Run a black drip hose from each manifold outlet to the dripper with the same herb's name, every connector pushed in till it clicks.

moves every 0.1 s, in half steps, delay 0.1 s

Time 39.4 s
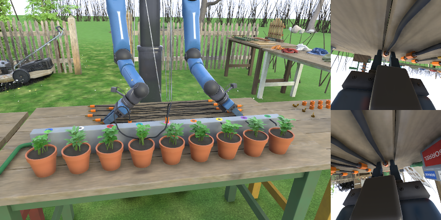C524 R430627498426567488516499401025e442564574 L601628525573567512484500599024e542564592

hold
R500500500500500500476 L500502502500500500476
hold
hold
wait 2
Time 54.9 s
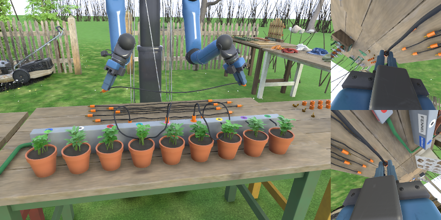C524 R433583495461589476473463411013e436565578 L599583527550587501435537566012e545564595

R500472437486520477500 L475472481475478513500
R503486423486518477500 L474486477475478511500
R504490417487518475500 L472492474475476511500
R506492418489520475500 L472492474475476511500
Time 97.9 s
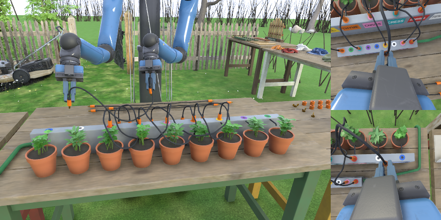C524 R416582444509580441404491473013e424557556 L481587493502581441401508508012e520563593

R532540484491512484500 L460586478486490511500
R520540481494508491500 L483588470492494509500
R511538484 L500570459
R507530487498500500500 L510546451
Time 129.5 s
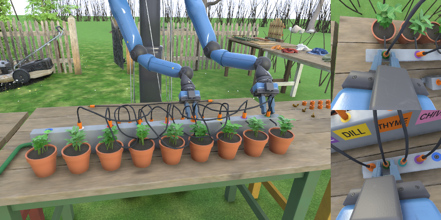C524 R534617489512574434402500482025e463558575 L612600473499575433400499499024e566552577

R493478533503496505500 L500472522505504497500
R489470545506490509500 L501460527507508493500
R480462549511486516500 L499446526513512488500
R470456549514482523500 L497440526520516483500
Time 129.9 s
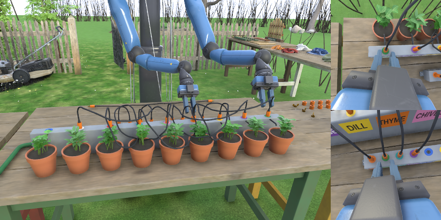C524 R531610499511578438403494476025e459561580 L612592478500578438400504505024e566553579

R461448541515480525500 L495440527522520482500
R453446532517480526500 L490448531522520482500
R446448526518478524500 L479464543522520482500
R440456525518478524500 L469482555522520482500
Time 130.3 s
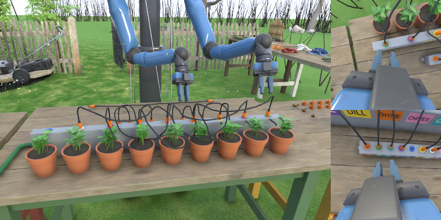C524 R521598507505586450411481459025e455563582 L610581486503587451404516522024e565553578

R431472527517480526500 L461496564522520482500
R424492532517480526500 L458504569522520482500
R418506533515480525500 L458512571524520482500
R416514534515478525500 L458518571524520482500
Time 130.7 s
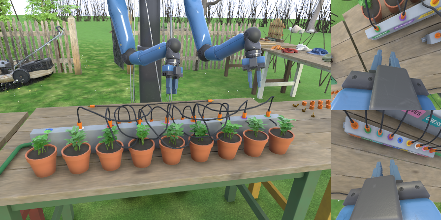C524 R505595514495592461424472442025e449565584 L601581501510593466411524539024e558558584

R412516534513478525500 L458526571524522482500
R412516534511476525500 L457532573524522482500
R412516534511476525500 L457534573524520480500
R412516534511478525500 L459532572522520480500
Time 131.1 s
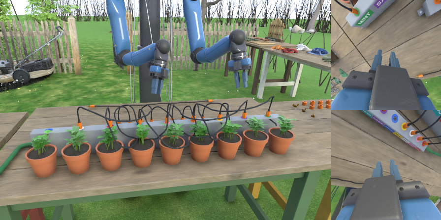C524 R486599521484594469442466426025e439567591 L592587517520596480423528557024e548564594

R412516534511478525500 L459532572522522482500
R414516534511476527500 L462532570522520482500
R416516532513478527500 L462532568522520482500
R416514532513480527500 L463530566522520482500
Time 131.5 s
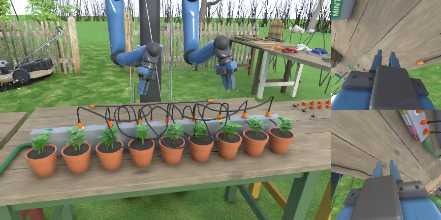C524 R466603529471592474463464414025e429568600 L583594533531595492438527573024e540567608

R417512531513480527500 L465528564522518482500
R419514531513480527500 L465528564522518484500
R420512531515480527500 L463528562522518484500
R421512529515480527500 L465528562520518483500
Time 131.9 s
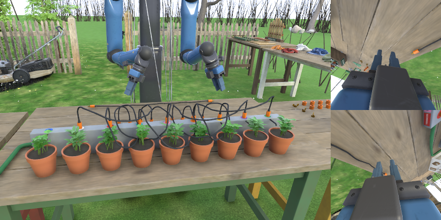C524 R450605535459588477482467407025e423567607 L576600546542591501451522584024e536568619

R423512530515482527500 L465526562520518483500
R423512530515482527500 L466526561520518483500
R423514528517482526500 L466528559520518483500
R425518528517484526500 L468530557522516484500
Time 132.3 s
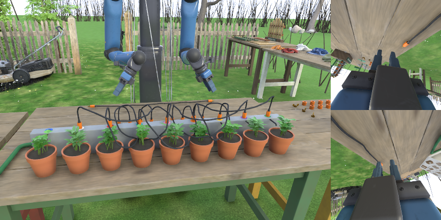C524 R432608542444581480502478403025e418566616 L568606559555583507466515593024e536567633

R431524527519486528500 L471534553520516483500
R438530525519488526500 L474538548519518485500
R447534520516490522500 L478540539516514489500
R458536516511492516500 L482540529512510492500
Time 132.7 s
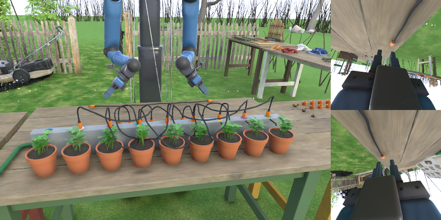C524 R416615548430570486516496401025e415563623 L562615572567574511481503598024e542565642

R473532511506494509500 L488534520507506495500
R484524507 L491524513
R493514503 L495514505
R498506502 L498506502
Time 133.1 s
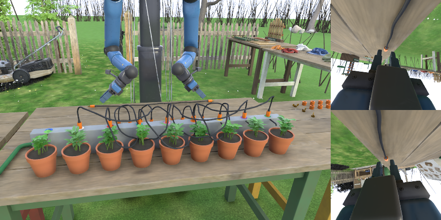C524 R412621550428567486519499402025e415563625 L560621575569572511484500599024e544565643

L500502500
R500500500
hold
hold
R475504493502502502500 L522506504501500496500
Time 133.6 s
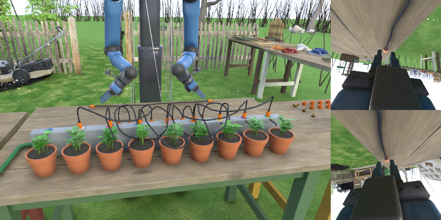C524 R412621550428568486519499402025e415563625 L560621575568572511484500599024e544565643

R452510486 L541512508501498494500
R451516488500502500500 L543518508501498494500
R460520494 L535520507501500494500
R474522497500500502500 L526520505501502494500
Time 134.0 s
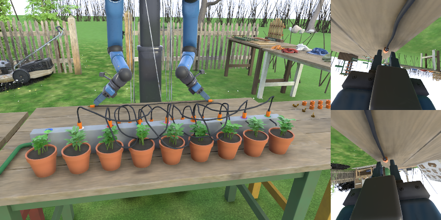C524 R402625547427567487517500401025e421563628 L568625576571569513483500598024e541564645

R484518497 L516518503
R492512498 L508512500498500498500
R498508500 L502506498
L500504500500500498500
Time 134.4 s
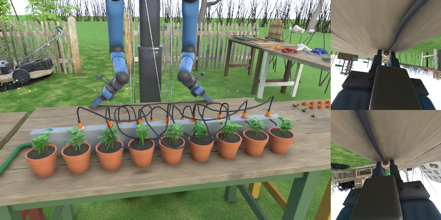C524 R400627547426566487517500401024e422563628 L571628577573567512483501599024e541564645

hold
hold
R500502500500500500476 L500502500500500502476
hold
hold
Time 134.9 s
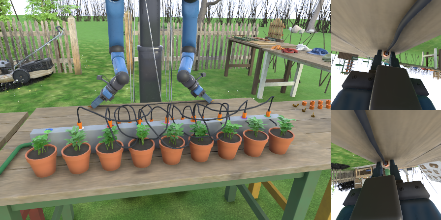C524 R400627547426566487517500401025e422563628 L571628577573567512483500599024e541564645

R500502498500500498500
L500502498
hold
hold
hold
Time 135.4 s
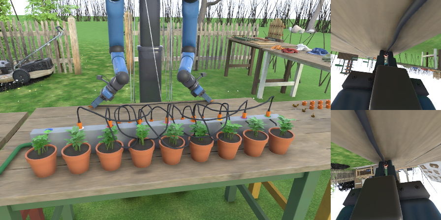C524 R400627547426566487517500401013e422563627 L571628577573567512483500599012e541564645

R501482496498502498500 L499482496498498502500
R502460492495504493500 L500460492493494505500
R502438482492510488500 L499440485488490508500
R500426469489514484500 L499428475484488511500
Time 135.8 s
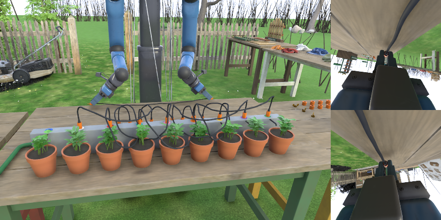C524 R400619545430570488513496401013e423563629 L570620575570570512479505598012e540564646

R501428445487518481500 L497428455479486514500
R501436425486520479500 L494434436475484513500
R499442412484520478500 L494440427473484513500
R499444410484518478500 L495444424471486515500
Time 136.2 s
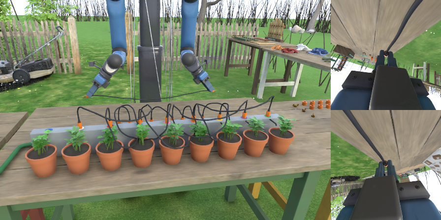C524 R400605530440579489497484401013e429566616 L569605563561579505466520592012e537566639

R501442411486518479500 L495444424471486515500
R501442413486520479500 L494444427471486513500
R501444413484520478500 L492444427471486513500
R501444411484518478500 L492444425471484515500
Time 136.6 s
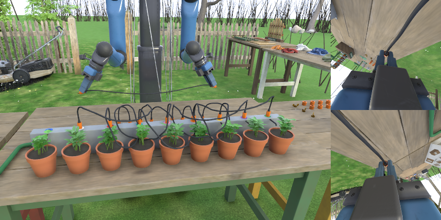C524 R400592510452587487479474406013e430568593 L568592546552585493454535581012e536568625

R501446411484518478500 L490446425472484517500
R500450408484520478500 L486450426474484517500
R495460403484520478500 L477460432474482517500
R489472398484518477500 L465472438474482519500
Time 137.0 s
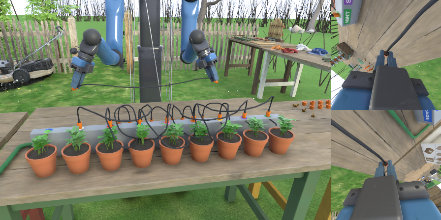C524 R400581489465592483460469414013e428563570 L564581529542589481438543566012e537568610

R487480398484518477500 L456482442476482520500
R486486397484520478500 L452486446478482520500
R484488395484520478500 L452488446479482522500
R486488395482518478500 L450490445479482522500
